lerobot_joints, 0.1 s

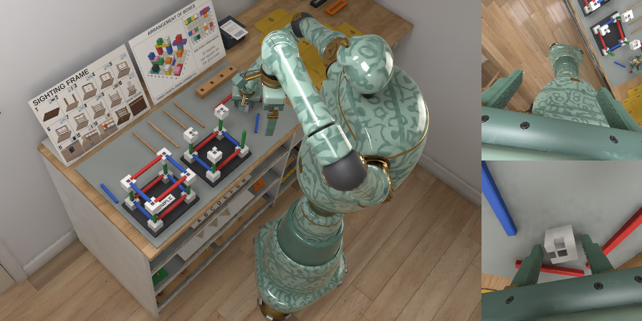R joints 29 69 -69 106 71 -85 -15, 298 -434 42, -2 -26 -97, 100 -7 0, 57. L joints 150 25 -101 84 -93 141 -172, 326 123 674, 0 0 -100, 0 -100 0, 110. Torso joints 495. Base. Camera 508 889 1612, -10 -55 -83, -100 5 9
{"right_j1.pos": 29.4, "right_j2.pos": 68.9, "right_j3.pos": -69.0, "right_j4.pos": 106.0, "right_j5.pos": 70.8, "right_j6.pos": -85.1, "right_j7.pos": -15.1, "right_grip.pos": 52, "left_j1.pos": 150.5, "left_j2.pos": 25.3, "left_j3.pos": -101.4, "left_j4.pos": 84.1, "left_j5.pos": -92.7, "left_j6.pos": 141.3, "left_j7.pos": -172.1, "left_grip.pos": 100, "t1.pos": 495.2, "forward.pos": 0.0, "left.pos": 0.0, "turn_left.pos": 0.0}

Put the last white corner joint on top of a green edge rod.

{"right_j1.pos": 29.1, "right_j2.pos": 68.5, "right_j3.pos": -69.1, "right_j4.pos": 105.2, "right_j5.pos": 70.0, "right_j6.pos": -84.3, "right_j7.pos": -15.5, "right_grip.pos": 52, "left_j1.pos": 150.5, "left_j2.pos": 25.3, "left_j3.pos": -101.4, "left_j4.pos": 84.1, "left_j5.pos": -92.7, "left_j6.pos": 141.3, "left_j7.pos": -172.1, "left_grip.pos": 100, "t1.pos": 495.2, "forward.pos": 0.0, "left.pos": 0.0, "turn_left.pos": 0.0}
